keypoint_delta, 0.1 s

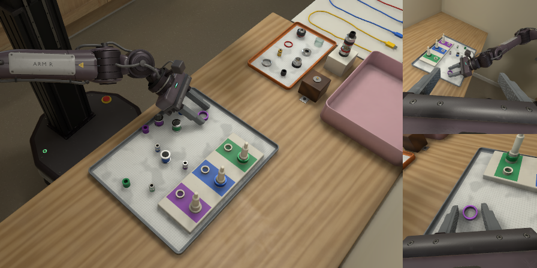R 29 769 618, 76 62 -21, -26 -1 -97, 42. L 87 474 822, -47 45 -76, -88 -21 42, 110. Camera 790, 3 81 58, 100 -4 0

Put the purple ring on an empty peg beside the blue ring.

R500500500496500483505500516 L500500500499500501500500501
